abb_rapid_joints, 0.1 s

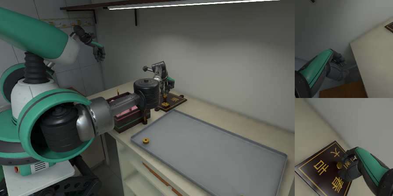R joints 102 7 -91 48 72 -58 32, 723 8 62, -1 -1 -100, 97 25 -1, 36, tips 14 21 125, 24 73 126, 7 72 126, -10 40 66, -21 39 60. L joints 71 68 -20 99 65 -98 23, 531 430 244, 1 0 -100, -98 -18 -1, 18, tips 15 -30 124, 21 -63 125, 4 -63 125, -12 -64 121, -28 -65 109. Torso joints 186. Base. Camera -15 -643 529, 60 66 -46, 73 -68 -3
T_ROB_R: MoveAbsJ [101.7,6.6,-90.6,47.6,72.3,-57.8,31.6], vmax, fine, tool0;
T_ROB_R: g_MoveTo 35.9;
T_ROB_R: Set_thumb [14.5,21.4,124.5];
T_ROB_R: Set_index [24.1,72.5,125.8];
T_ROB_R: Set_middle [6.6,72.1,125.7];
T_ROB_R: Set_ring [-9.7,40.5,65.7];
T_ROB_R: Set_little [-21.5,38.8,59.7];
T_ROB_L: MoveAbsJ [70.9,68.2,-20.3,98.9,64.8,-98.1,23.2], vmax, fine, tool0;
T_ROB_L: g_MoveTo 18.2;
T_ROB_L: Set_thumb [15.2,-30.0,124.4];
T_ROB_L: Set_index [21.4,-63.1,125.3];
T_ROB_L: Set_middle [4.0,-63.3,125.2];
T_ROB_L: Set_ring [-12.2,-63.9,121.4];
T_ROB_L: Set_little [-27.6,-65.3,109.3];
Set_torso [186.2];
Set_base [0.0,0.0,0.0];

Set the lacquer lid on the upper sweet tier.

T_ROB_R: MoveAbsJ [101.3,4.8,-90.9,44.8,71.4,-57.4,33.1], vmax, fine, tool0;
T_ROB_R: g_MoveTo 36.1;
T_ROB_R: Set_thumb [14.6,21.2,124.5];
T_ROB_R: Set_ring [-9.8,40.5,65.4];
T_ROB_R: Set_little [-21.4,38.8,59.6];
T_ROB_L: Set_thumb [15.0,-29.2,124.0];
T_ROB_L: Set_index [21.4,-62.9,125.2];
T_ROB_L: Set_ring [-12.1,-63.3,121.4];
T_ROB_L: Set_little [-27.6,-65.0,109.3];
Set_base [0.0,0.1,0.0];
